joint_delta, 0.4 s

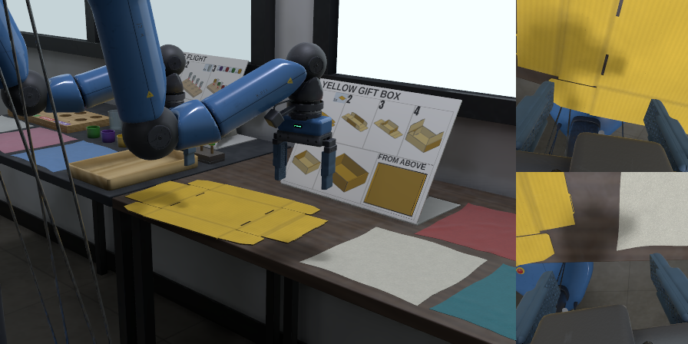R joints 30 3 112 0 -115 -30, 390 -394 158, 0 0 -100, 0 -100 0, 94. L joints -29 14 92 0 -105 29, 461 2 121, 0 0 -100, 0 -100 0, 94. Torso joints 757. Base. Camera -722 -1025 553, 80 53 -29, 55 -83 1

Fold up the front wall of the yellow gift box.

R500498504500499500500 L500498504500499500500 B558444484
